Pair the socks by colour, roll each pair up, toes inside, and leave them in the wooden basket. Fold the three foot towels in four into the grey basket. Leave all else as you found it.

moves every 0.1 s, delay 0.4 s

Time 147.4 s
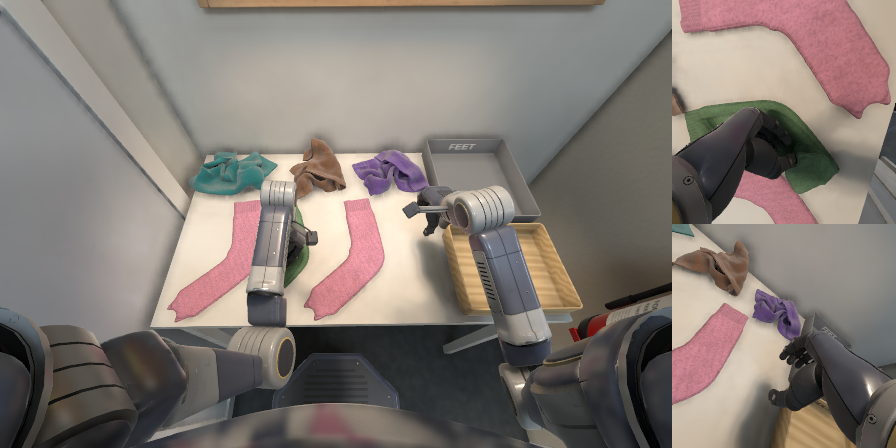C558 R553641339500600500498500600050t515514625i521579626m504579625r487580622l473582610e579626248 L462670322452573451449431448015t515468624i521439625m503438625r487438622l472436609e468626261 E500558

L506498506m501500500
L505496505502500498500
L504493504504500497500
L503491502504500496500
L502490501504500496500
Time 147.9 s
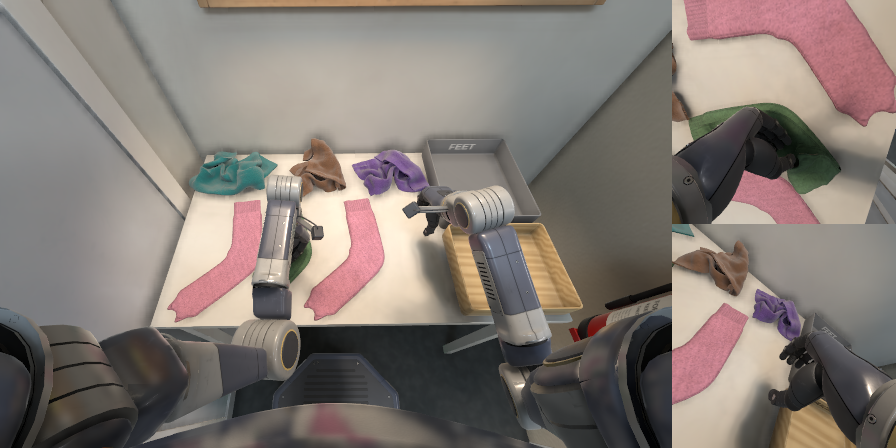C558 R553641339500600500498500600050t515514625i521579626m504579625r487580622l473582610e579626248 L465669325452573450449431448015t515468624i521439625m504438626r487438622l472436609e470625263 E500558

L501488501504500497500
L502488501503500497500
L501489500502500497500
L500491500502500498500
L499495499
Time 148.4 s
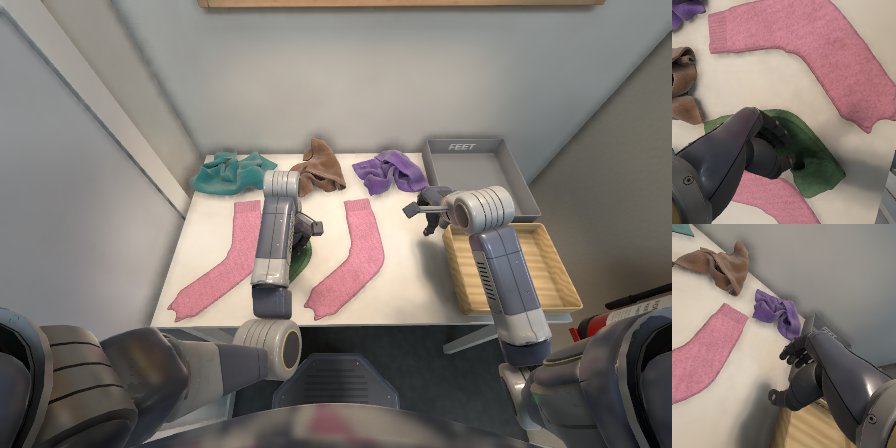C558 R553641339500600500498500600050t515514625i521579626m504579625r487580622l473582610e579626248 L467665327457578455446438444015t515468624i521439625m505438626r487438622l472436609e471624263 E500558

hold
L499499499500500499500
hold
Lt500503500i500497500m499498499r500497500l500497500
L499499498502500499500t500511500i500488500m499489499r500490500l501490500
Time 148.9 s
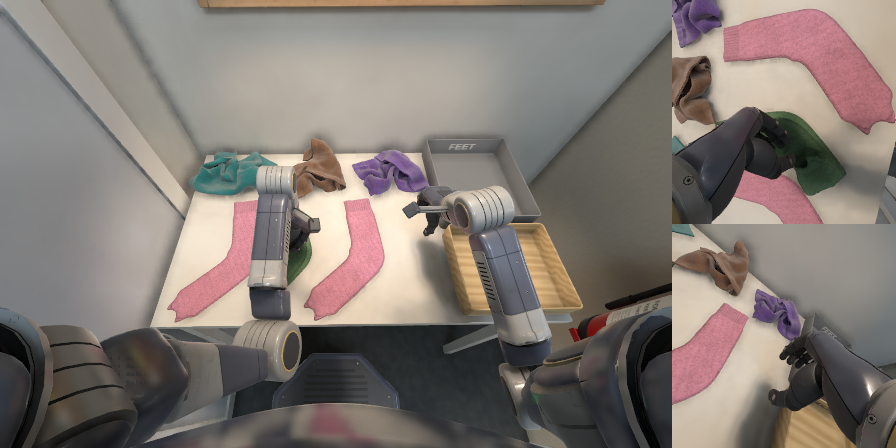C558 R553641339500600500498500600050t515514625i521579626m504579625r487580622l473582610e579626248 L468661328459581458443442442015t515468624i521439625m505438626r487438622l472436609e471625263 E500558

L497497496504499497500t500519500i500480500m500486500r500484500l500484500
L495496493506499494500t500524500i500476500m500482501r500478500l499478499
L493495491508499492500m500482500r500483500l500483499
L492495490510498491500r500489500
L492496490510498490500
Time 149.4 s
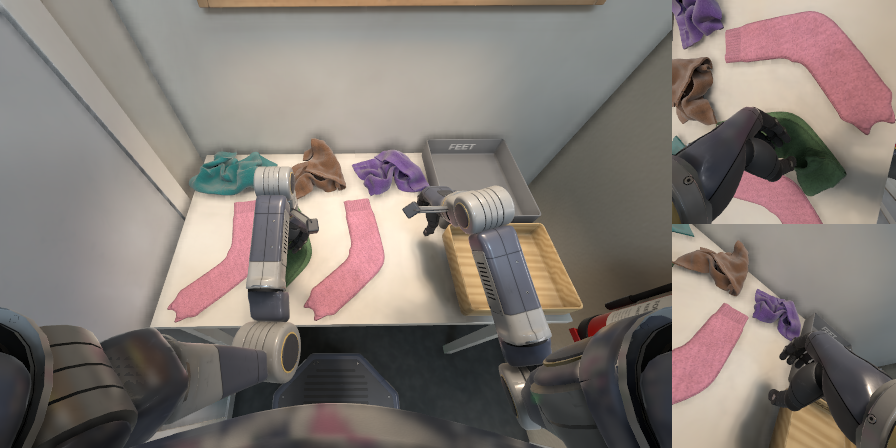C558 R553641339500600500498500600050t515514625i521579626m504579625r487580622l473582610e579626248 L468661328461583460442444440029t515475624i521431625m504431625r487431622l473429610e470625262 E500558

L491497489510498490500l500499500
L491498489511498490500
L491499490511498490500
L490500489511499490500
L491501489511500490500
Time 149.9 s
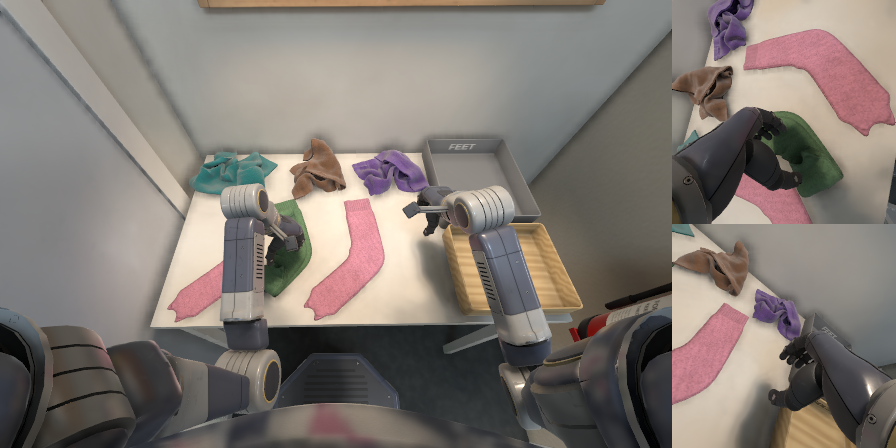C558 R553641339500600500498500600050t515514625i521579626m504579625r487580622l473582610e579626248 L465659324476594474437465431070t515496624i521411625m504411625r487411622l473409609e463629252 E500558

L491503489511500490500e453493464
L491504489510500490500e455488465
L491504490510500491500
L493505492508500493500
L495504493506500494500
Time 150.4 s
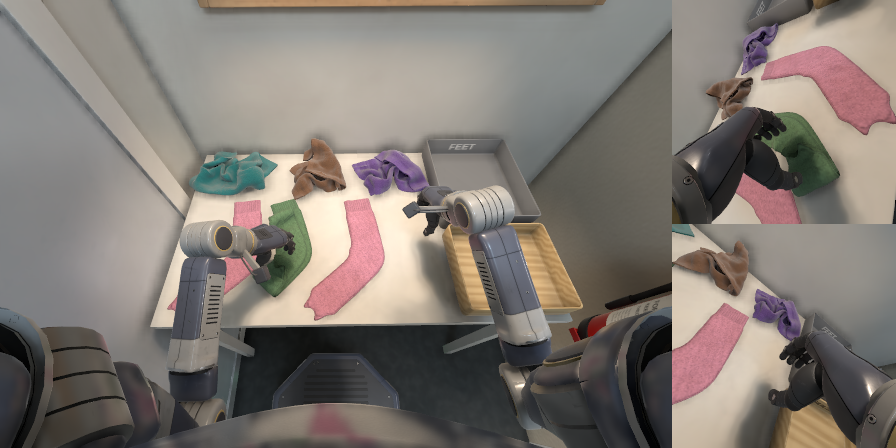C558 R553641339500600500498500600050t515514625i521579626m504579625r487580622l473582610e579626248 L461659319495600495434493425070t515496624i521411625m504410625r487410622l473409609e443631234 E500558

L498502496
L499501498
hold
hold
L498500496502500498500t500496500i500503500m500503500r500502500l500502501
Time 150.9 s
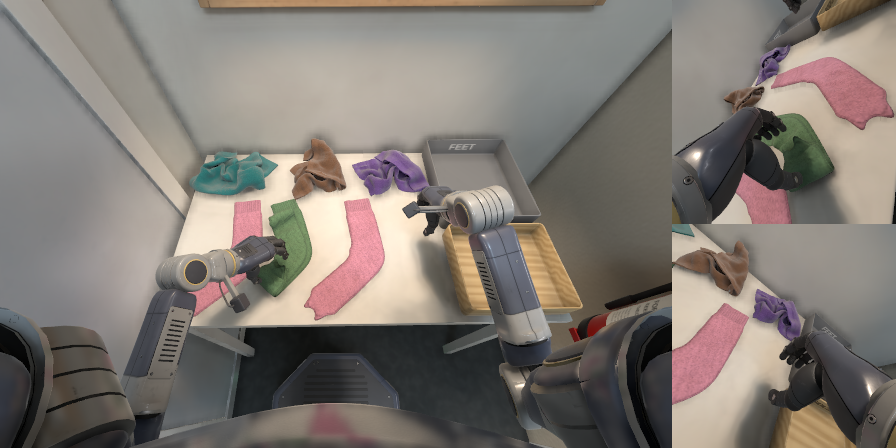C558 R554641339500600500498500600050t515514625i521579626m504579625r487580622l473582610e580626248 L458661316508599509434512425070t515496624i521411625m504410625r487410622l473409609e426624218 E500558

L495500491504500496500t500488500i500511500m500511500r500510500l500511501
L493500487506501495500t500487500i500512500m500512500r500511500l500512500
L492501486508501493500t500494500i500507500m500508500l500506499
L492503486509501492500t500496500m501500500r500506500l500502499
L492504487509500492500t500499500i500503500m500503500r500503500l500502500
L494504491508500492500t500497500i500504500m500504500r500503500
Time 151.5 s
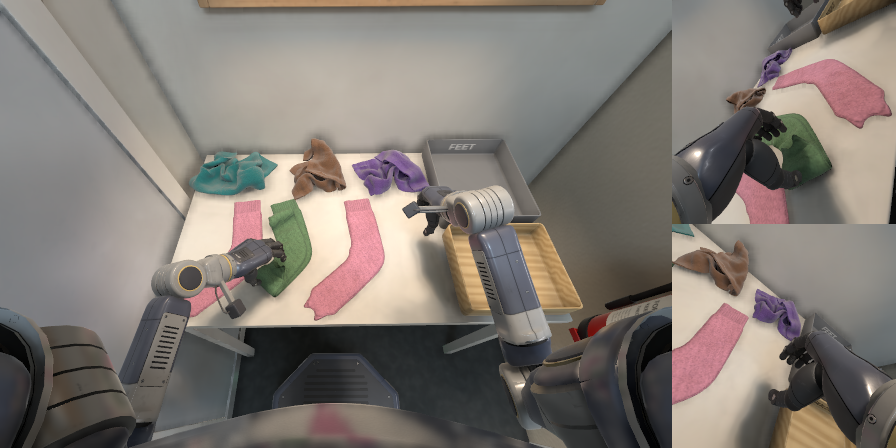C558 R553641339500600500498500600050t515514625i521579626m504579625r487580622l473582610e579626248 L456662314512599512435517426062t515492624i521415625m504414625r487414622l473414610e423622214 E500558

L497505494507501494500t500497500i500502500m500501500
L499507497504501496500t501489498i500505499m500502499
L500509499t500498500i500501500m500501500e501501501
L501511500500500500500t500495500i500504500m500503500e500502503
L502512500t499504501i500498501m500500501e502503503
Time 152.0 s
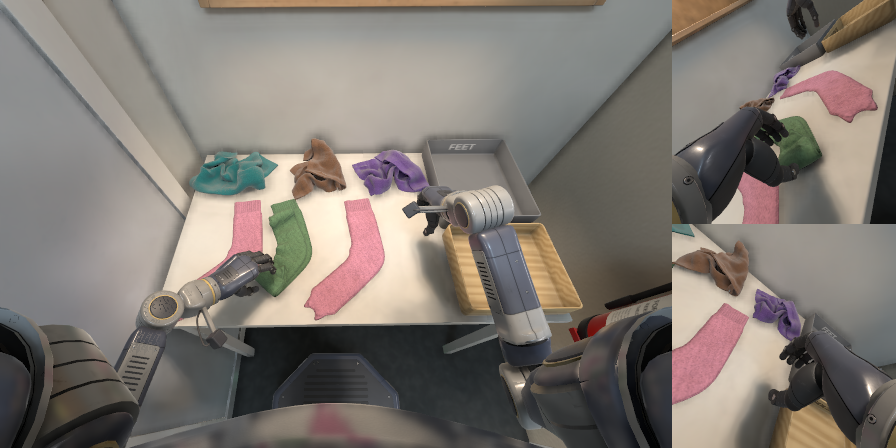C558 R554641339500600500498500600050t515514625i521579626m504579625r487580622l473582610e580626249 L453663308525593527438537431044t515483624i521424625m504424625r487424622l473422609e420614202 E500558

L502511501i500498500e502504503
L501508501
L500504500t500502500
hold
L500500499
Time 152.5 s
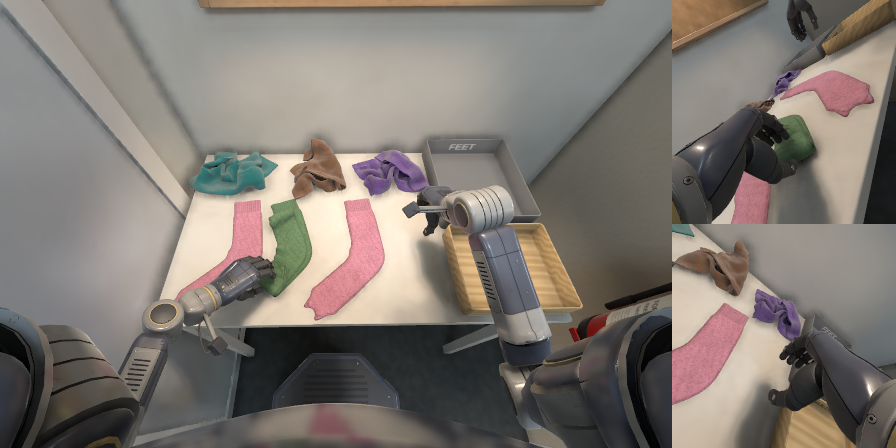C558 R554641339500600500498500600050t515514625i521579626m504579625r487580622l473582610e580626249 L453668308528591530439542433034t515477624i521428625m504426625r487425622l473423609e421615203 E500558

hold
Lt500502500
Lt500497500i500504500m500505500r500505500l500504500
Lt500496500r500506500l500505500
L500500499i500504500m500506500r500506500l500505500
Lt500496500i500504500m500506500r500506500l500505500
L500500499t500497500i500504500m500506500r500506500l500505500
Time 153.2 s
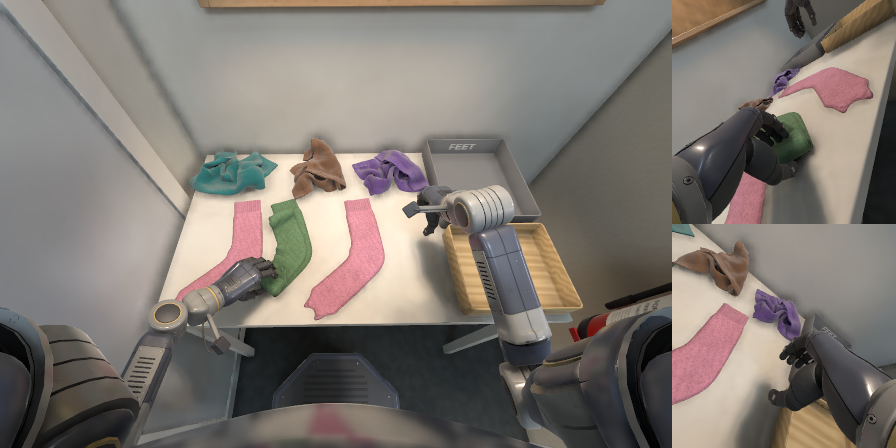C558 R553641339500600500498500600050t515514625i521579626m504579625r487580622l473582610e580626249 L453671309528591530439541433039t515480624i521426625m504425626r487425622l473423609e422616203 E500558

Lt500497500i500504500m500506499r500506500l500505500
Lt500496500i500504500m500506499r500506500l500505500
Lt500496500i500504500m500505500r500506500l500505500
Lt500496500i500505500m500504500r500506500l500505500
Lt500496500i500505500m500505500r500506500l500505500
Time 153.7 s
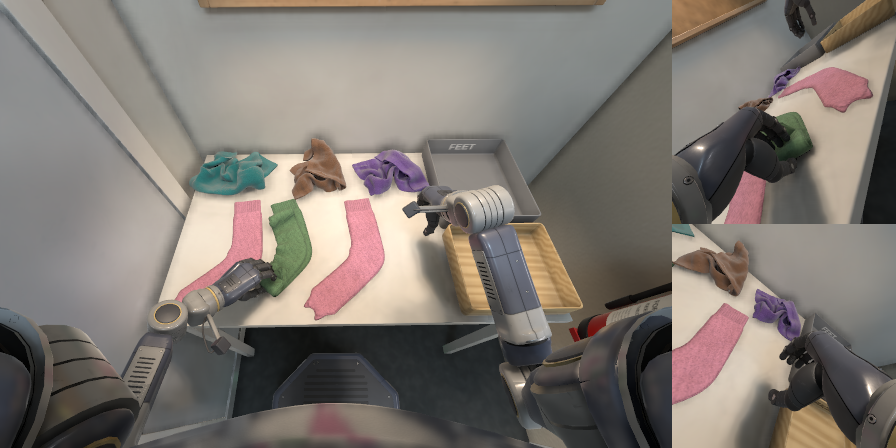C558 R554641339500600500498500600050t515514625i521579626m504579625r487580622l473582610e580626249 L453671308528591530439541433025t515474624i521433625m504435626r487435622l472432609e422616203 E500558

Lt500496500i500505500m500505500r500506499l500505500
Lt500495500i500505500m500505500r500506499l500505500
Lt500495500i500505500m500505500r500506500l500505500
Lt500495500i500505500m500505500r500505500l500505500
Lt500494500i500506500m500506500l501505500
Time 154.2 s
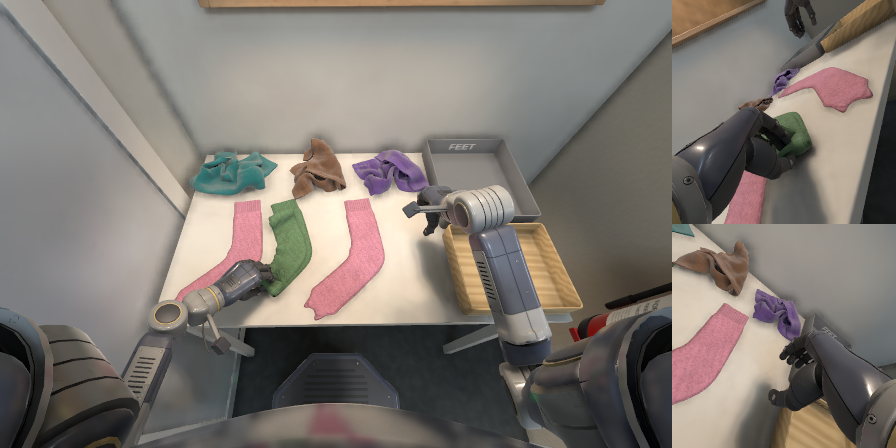C558 R553641339500600500498500600050t515514625i521579626m504579625r487580622l473582610e580626249 L453671308528591530439541433013t515469624i521439625m504442625r487444622l472439609e422616203 E500558

Lt500493499i500507499m500507499l501505500
Lt500496499i500508498l500504500
Lt500492498i500505499m500504498l500503500
Lt501485496i499507498m501505497
Lt501480494i499509497m501506497
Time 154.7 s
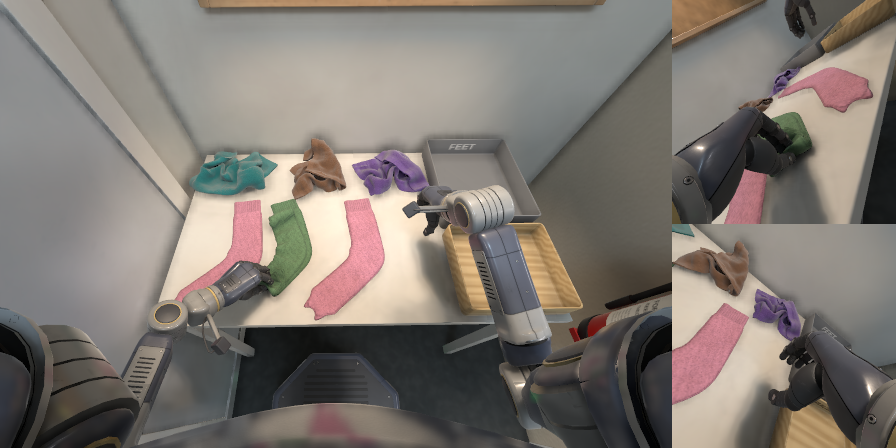C558 R553641339500600500498500600050t515514625i521579626m504579625r487580622l473582610e580626249 L453671309528591530439542433005t515466625i521444626m504448627r487452622l472447609e422616203 E500558

Lt501479493i499511496m501507496
hold
L500501499m501508496
L501501500
L501501500
L501502499
hold
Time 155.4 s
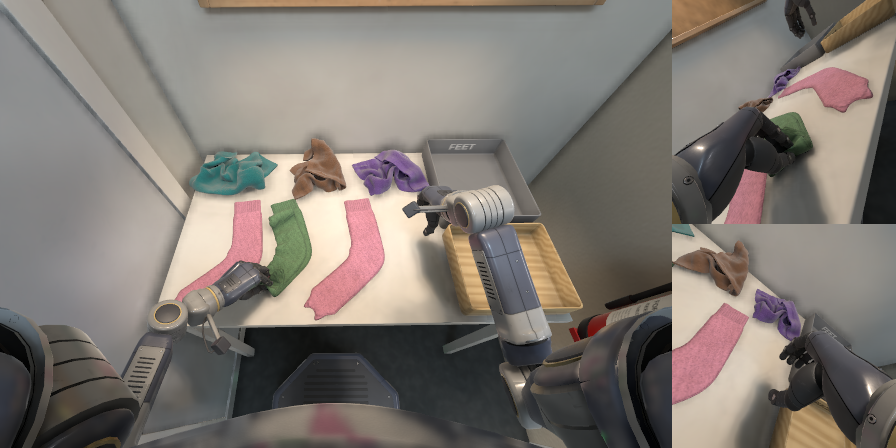C558 R553641339500600500498500600050t515514625i521579626m504579625r487580622l473582610e580626249 L453671309528591530439542433002t515465626i521448626m504449627r487452622l472451609e422616204 E500558

L500502499
L500502500
L501502500
hold
hold
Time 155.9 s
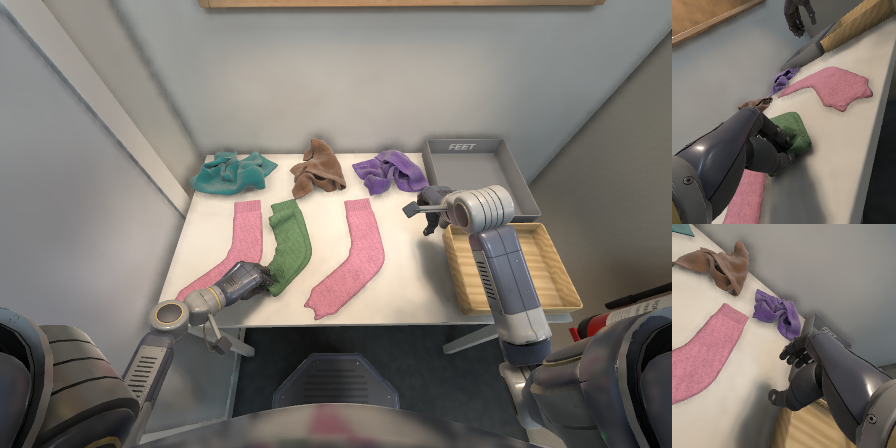C558 R554641339500600500498500600050t515514625i521579626m504579625r487580622l473582610e580626249 L454672309528591531439542433002t515465626i521448626m504449627r487452622l472451609e422616204 E500558

L500503499
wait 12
L501501500498500502500
L502499500496500504500
L502496501494500505500t501479493
L502493502493500506500
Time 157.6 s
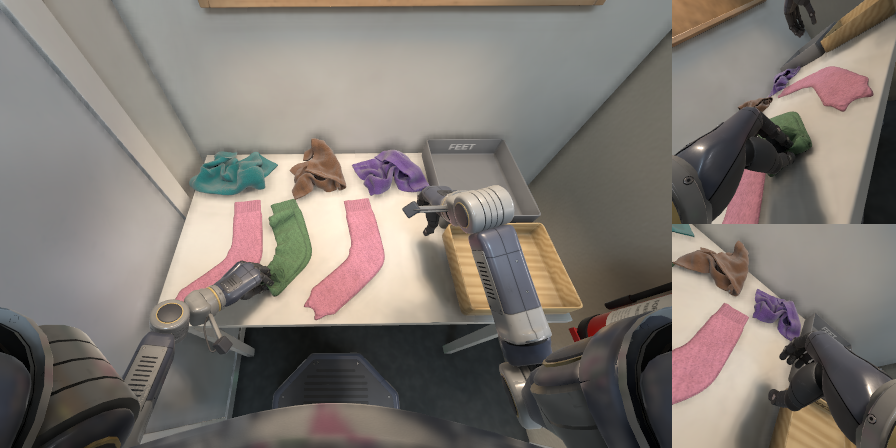C558 R553641339500600500498500600050t515514625i521579626m504579625r487580622l473582610e580626249 L454672309528591531439542433002t515465626i521447626m504449627r487452622l472451609e422616204 E500558

L503491502492500508500
L504491503491500509500
L504491504490500509500
L504491504490499508500
L505492505491499508500
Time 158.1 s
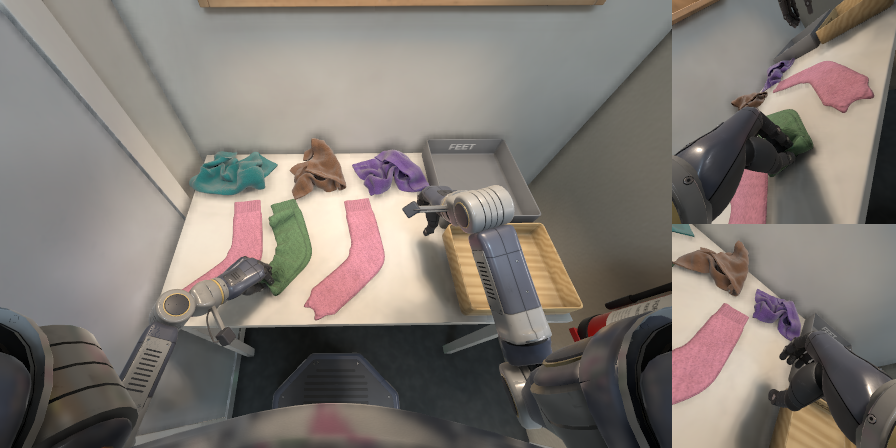C558 R554641339500600500498500600050t515514625i521579626m504579625r487580622l473582610e580626249 L454670309520596521436529429002t515465626i521447626m504449627r487453622l472451609e419616206 E500558

L505493506491499509500
L506493507491499509500
L507493507491499509500
L507494507491499508500
L507495507492499507500
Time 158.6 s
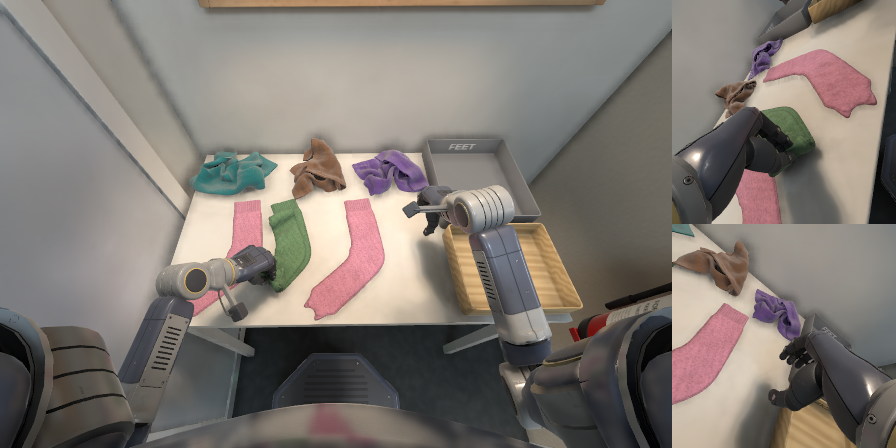C558 R553641339500600500498500600050t515514625i521579626m504579625r487580622l473582610e580626249 L456666312504600504433505426002t515465626i521448626m504449627r487453622l472451609e421622215 E500558

L506496506493499506500
L504497504495499505500
hold
hold
hold
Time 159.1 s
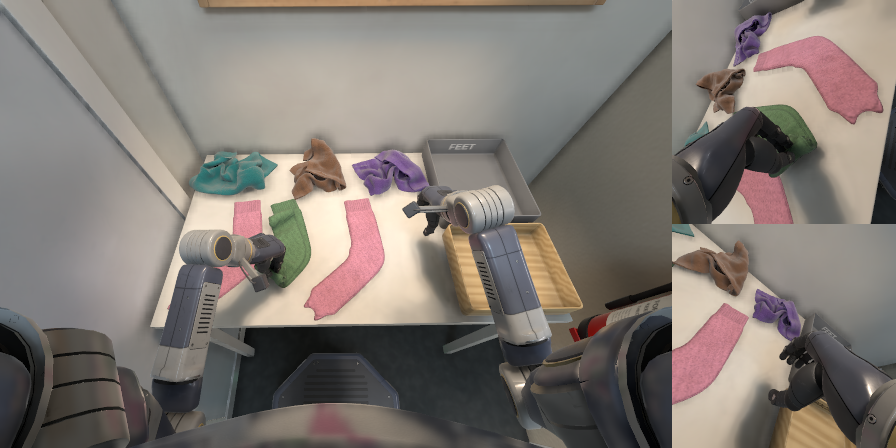C558 R553641339500600500498500600050t515514625i521579626m504579625r487580622l473582610e580626248 L459663315491599488436485425001t515465626i521448626m504449627r487453621l472451609e436630230 E500558

hold
hold
hold
hold
hold
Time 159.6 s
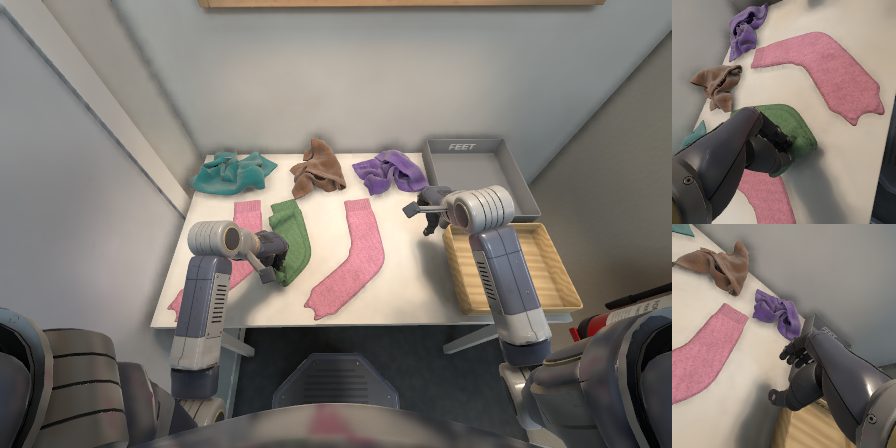C558 R553641339500600500498500600050t515514625i521579626m504579625r487580622l473582610e580626248 L460662316486598484437479425001t515465626i521448626m504449627r487453621l472451609e442631235 E500558

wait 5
L502500501498500502500
L504500504496499503500
L506500506493498505500
L507501508492497506500
L508502509491497507500e540494525
L508502509490497508500e538492526
L508502509490497508500e532490526
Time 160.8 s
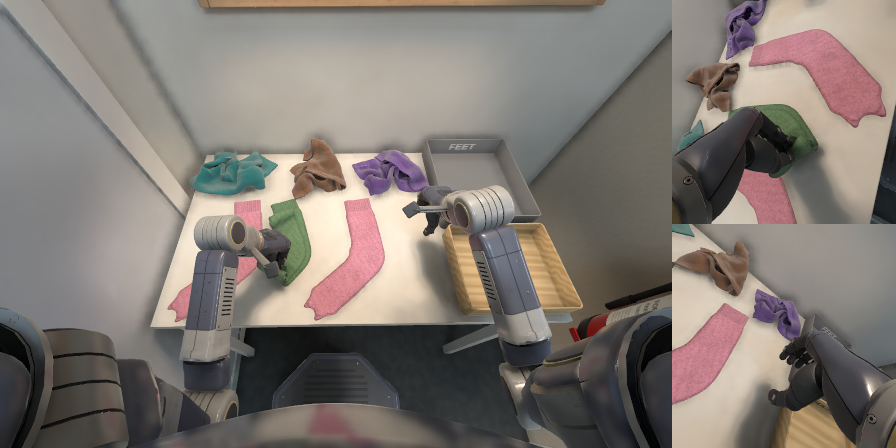C558 R554641339500600500498500600050t515514625i521579626m504579625r487580622l473582610e580626249 L460662317484597481438475425001t515465626i521448626m504449627r487453621l472451609e447632237 E500558

L507504509490497508500e526490525
L508506509490496508500
L508507510491496507500
L507509509491497506500
L506512508492497506500
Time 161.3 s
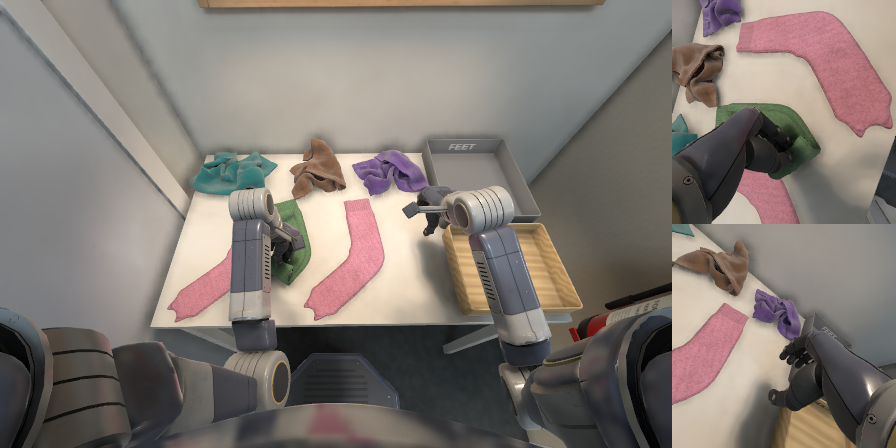C558 R553641339500600500498500600050t515514625i521579626m504579625r487580622l473582610e579626248 L464663321474589463447454429001t515465626i521448626m504449627r487453621l472451609e467628251 E500558

L504511506494497505500
L503508504496498503500
L502503501498499502500
hold
L499500499
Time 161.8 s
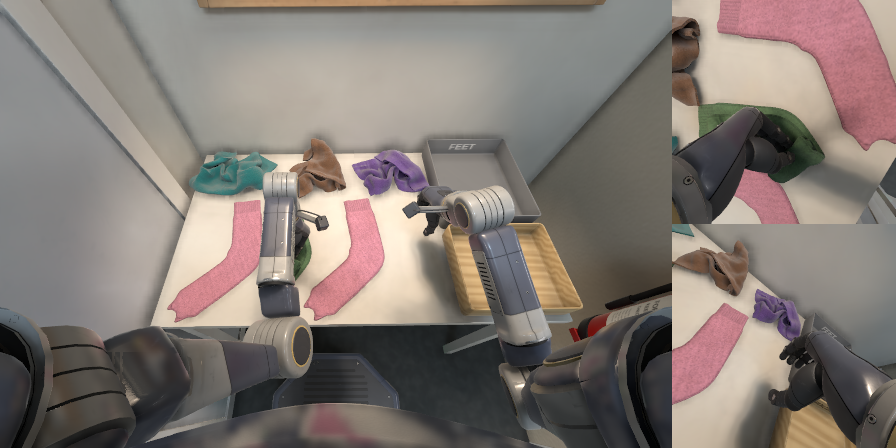C558 R553641339500600500498500600050t515514625i521579626m504579625r487580622l473582610e579626248 L468668326465575444460434436001t515465626i521448626m504449627r487453621l472451609e475623264 E500558

hold
hold
hold
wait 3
L499499499t501481494i499509497m500506497l500499500
L499498498t501488496i499502498m500500498r500494501l499495500
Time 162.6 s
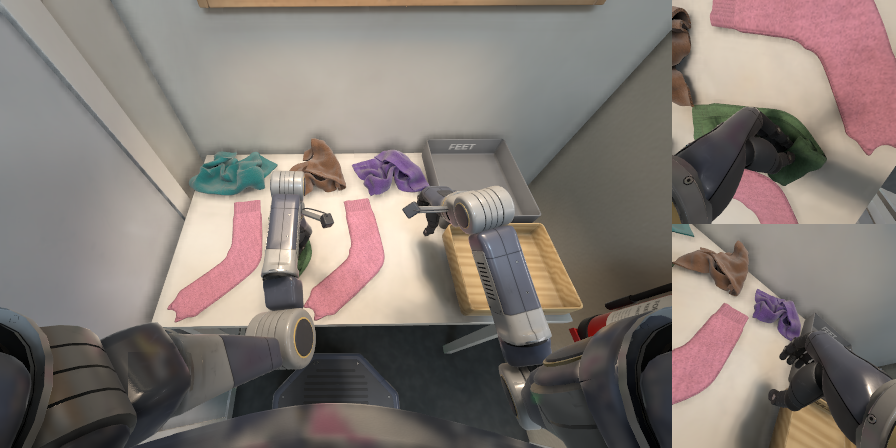C558 R553641339500600500498500600050t515514625i521579626m504579625r487580622l473582610e579626248 L469670327464573441463431438001t515465626i521448626m504449627r487453621l472451609e476621266 E500558

Lt500499498i500493499m500492498r500490500l499489501
L499498498t500504499i500489500m500490499r500487500l500482501
L498498498t500506499i500490498m500489499r500490500l501489500
L498498497t500506500i500492499m500493500r500493500l501495499
Lt500502500i500498500m500497500l500499499
L499499498
Lm500501500l500499500
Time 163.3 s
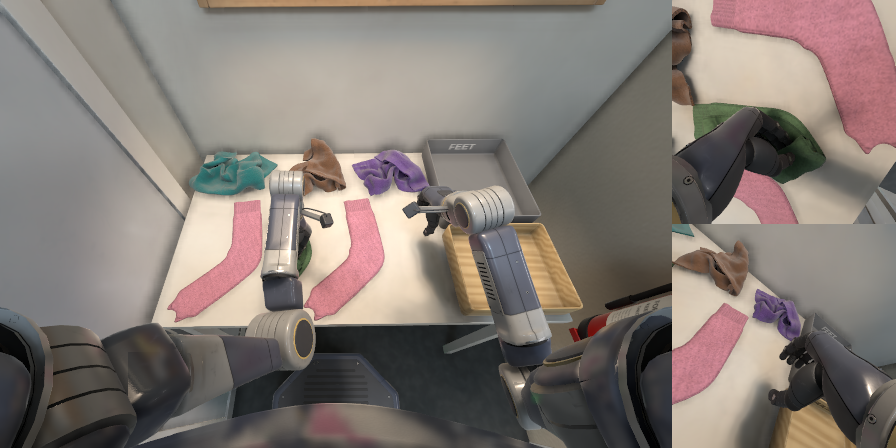C558 R553641339500600500498500600050t515514625i521579626m504579625r487580622l473582610e579626248 L468669327464573441463431438011t515467624i521440626m504440625r487441622l472437610e476621266 E500558

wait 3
L501499502
L502499505
L504499508
L505498509
L504496507501499499500
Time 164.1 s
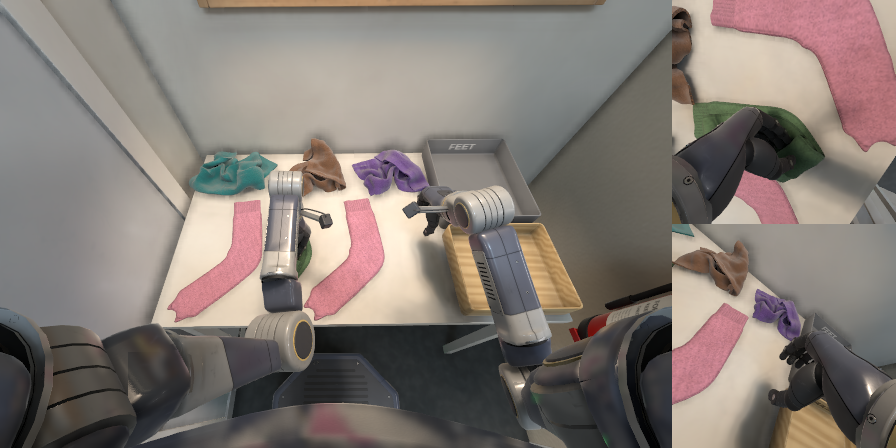C558 R553641339500600500498500600050t515514625i521579626m504579625r487580622l473582610e579626248 L468669326464573441463431438018t515470624i521436626m504437625r487436622l472434609e476621266 E500558

L502494506503499498500
L501492504505498497500
L501489502505497497500
L501487501505497497500
L500486501505497497500
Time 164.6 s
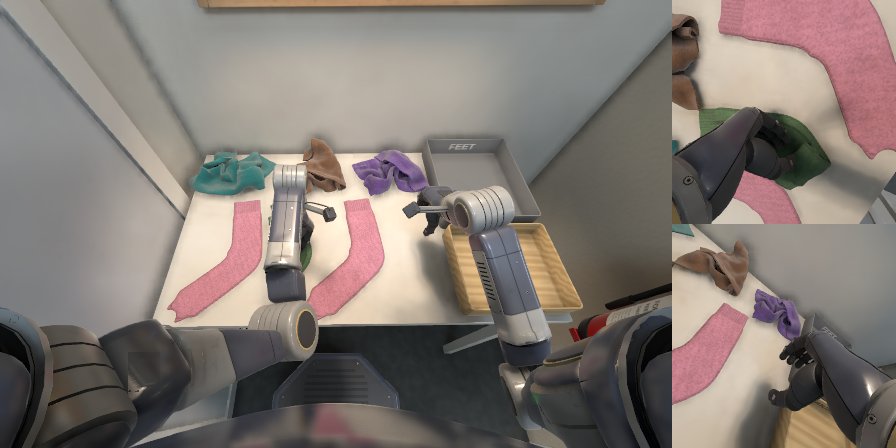C558 R553641339500600500498500600050t515514625i521579626m504579625r487580622l473582610e579626248 L470668330465573441463431438018t515470624i521436626m504437625r487436622l472434609e478619269 E500558

L500488500504498498500
L500491500502499499500
L499495500501499499500
hold
hold
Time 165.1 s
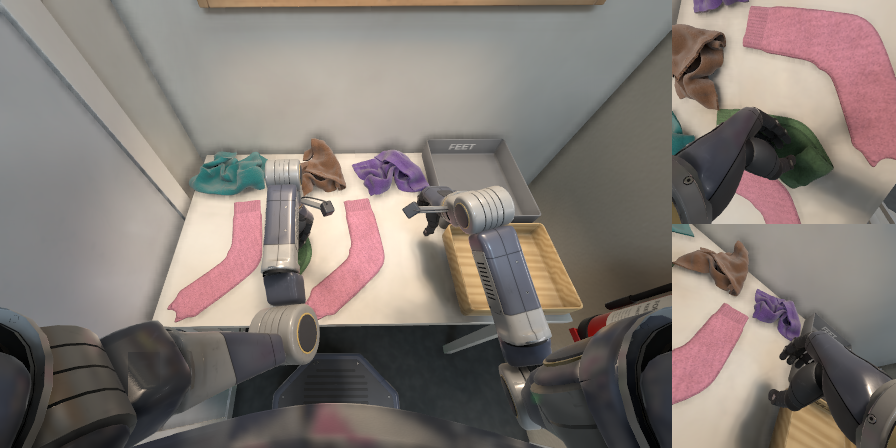C558 R553641339500600500498500600050t515514625i521579626m504579625r487580622l473582610e579626248 L471663332471579447462439430018t515470624i521436626m504437625r487436622l472434609e478620268 E500558

hold
hold
L499499497503500499500t500504500i500496500m500496500r500496500l500496500e501501494
L497499494506500497500t500512500i500487500m500487500r500487500l500488500e498505487
L495500491509500495500t500512500m500487500r500489500l500488500e492511480
L493500490511500494500t500509500r500492500
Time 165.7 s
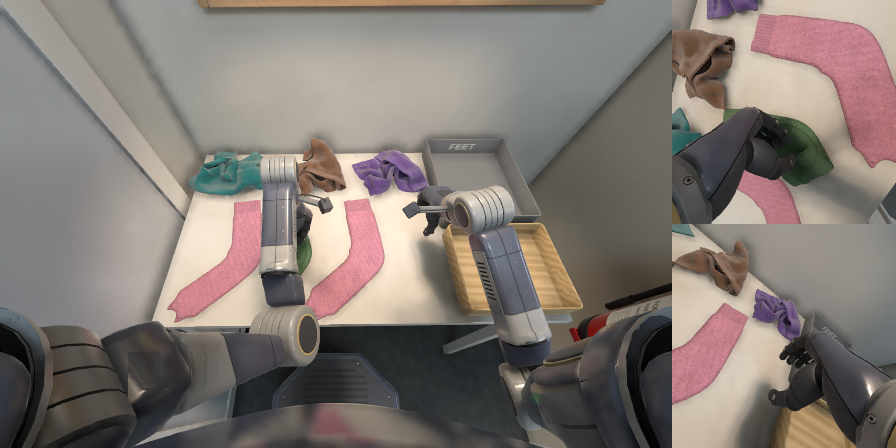C558 R553641339500600500498500600050t515514625i521579626m504579625r487580622l473582610e579626248 L471660333474582448463442428018t515470624i521436626m504437625r487436622l472434609e478620268 E500558

L492500489513500493500
L492500488514499493500
L492500488514499493500
L492500488514500493500
L492500489515500493500
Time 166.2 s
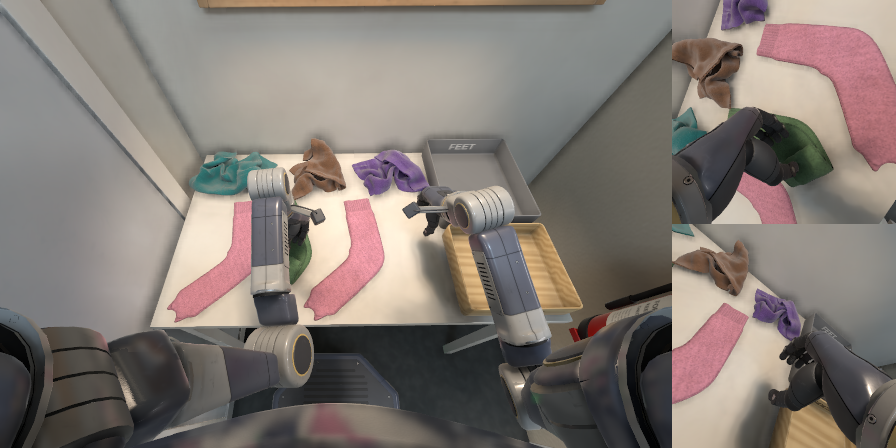C558 R553641339500600500498500600050t515514625i521579626m504579625r487580622l473582610e579626248 L470660330479589459459454421043t515482624i521424626m504424625r487424622l472422609e475624259 E500558

L491499489515499492500
L491500489514499492500
L492501488514500492500
L493502487513500492500
L494502488512500493500
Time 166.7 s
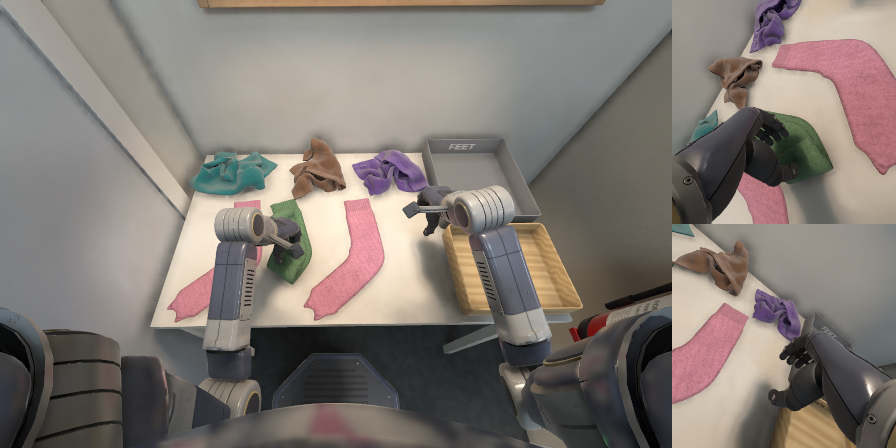C558 R553641339500600500498500600050t515514625i521579626m504579625r487580622l473582610e579626248 L466661326491599486456483412045t515483624i521424626m504423625r487423622l472421609e451632239 E500558

L496501491510500495500
L497500494507500496500
L498500497
hold
L500500499
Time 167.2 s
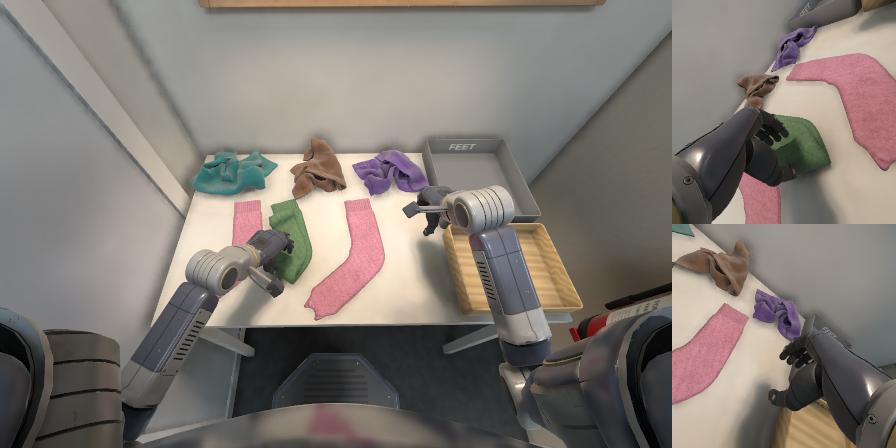C558 R554641339500600500498500600050t515514625i521579626m504579625r487580622l473582610e580626248 L464661321506599511456513411045t515483624i521424626m504423625r487423622l472421609e415622223 E500558

hold
L500500499501500500500i500499500r500499500l500499500
L498500498503501499500
L497501496504503498500
L496503494506505497500
L495504494507506496500
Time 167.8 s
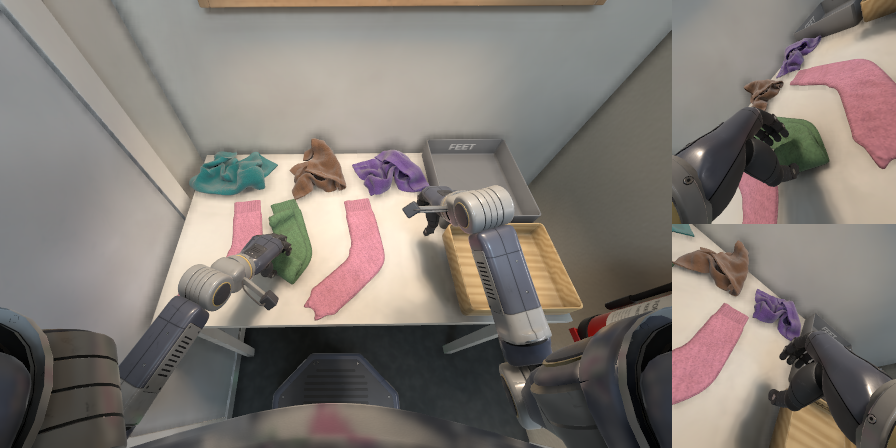C558 R554641339500600500498500600050t515514625i521579626m504579625r487580622l473582610e580626248 L463661320509598517456520412045t515483624i521424626m504423625r487423622l472421609e411618219 E500558

L496505495507506495500
L497507497507505495500
L498509499505503497500
L499500499500500500500
hold
